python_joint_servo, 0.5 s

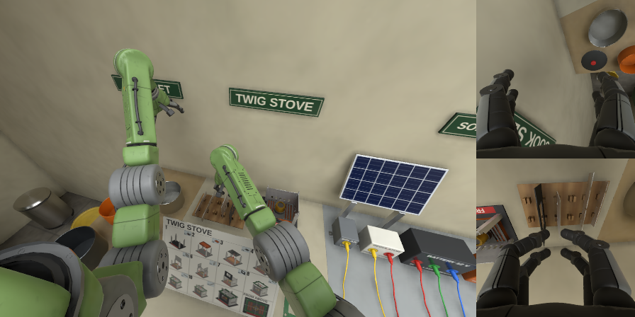R joints -37 26 54 22 31 -110 -12, 578 150 186, 21 5 -98, 10 99 7, 16, tips 18 -16 147, 18 16 146, -18 16 147, -18 -17 147. L joints 20 39 66 31 52 -138 5, 662 412 465, 45 16 -88, -81 48 -32, 126, tips 18 74 147, 18 -74 147, -18 -74 147, -18 74 147. Torso joints 820. Base. Camera 117 18 813, 73 13 -67, 18 -98 0
right.servo_j([-0.647, 0.459, 0.948, 0.379, 0.533, -1.925, -0.208])
right.gripper.move(0.016)
right.move_thumb(0.018, -0.016, 0.147)
right.move_index(0.018, 0.016, 0.146)
right.move_middle(-0.018, 0.016, 0.147)
right.move_ring(-0.018, -0.017, 0.147)
left.servo_j([0.352, 0.680, 1.154, 0.543, 0.912, -2.402, 0.085])
left.gripper.move(0.126)
left.move_thumb(0.018, 0.074, 0.147)
left.move_index(0.018, -0.074, 0.147)
left.move_middle(-0.018, -0.074, 0.147)
left.move_ring(-0.018, 0.074, 0.147)
torso.move(0.820)
base.move(0.000, 0.000, 0.000)

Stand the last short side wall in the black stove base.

right.servo_j([-0.684, 0.670, 0.708, 0.266, 0.474, -1.849, -0.205])
right.move_middle(-0.018, 0.017, 0.147)
right.move_ring(-0.018, -0.017, 0.146)
left.servo_j([0.351, 0.678, 1.159, 0.541, 0.915, -2.406, 0.089])
